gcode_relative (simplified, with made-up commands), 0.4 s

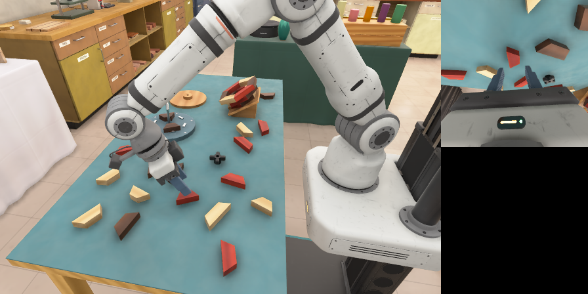R 493 188 60, -37 -20 -91, 47 -88 0, 46. Base. Camera 313 629 513, 16 -79 -59, -98 -19 0

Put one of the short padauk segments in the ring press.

G91 G1 X-0.1 Y-0.2 Z-10.9
